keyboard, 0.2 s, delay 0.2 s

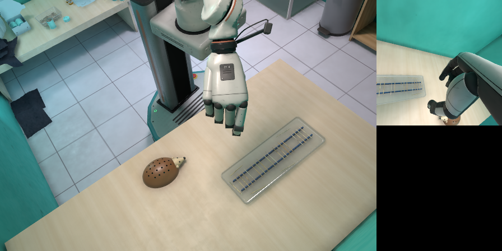R 47 719 483, -1 100 -8, 2 -8 -100, 42, tips 22 21 174, 21 108 169, 9 62 106, -14 57 93, -30 55 85. Base. Camera 954, -9 83 55, 99 11 0

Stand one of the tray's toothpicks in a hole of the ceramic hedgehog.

> f19 s16 k1 e7 x3 thumb 0 2 -7 index 0 2 0
